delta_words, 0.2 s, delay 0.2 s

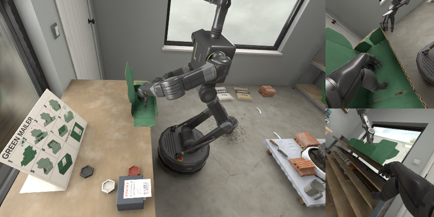R 20 881 1274, -48 61 -63, -36 -80 -49, 62, tips 15 8 124, 21 85 125, 4 86 125, -13 86 121, -27 88 109. L -62 806 972, -1 100 0, 19 0 -98, 52, tips 15 -14 125, 21 -80 125, 4 -80 125, -12 -81 122, -27 -83 109. Base. Camera 1624, 6 66 75, 100 -9 0

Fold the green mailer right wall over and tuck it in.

R left 25 up 45 near 5 tipaway 2 ccw 4 tipright 1 open 1t500500500i500501500m500500500r500500500l500501500 L right 3 down 9 near 1 tipaway 1 open 3t500503500i500499500r500500500l499500500 B500500500
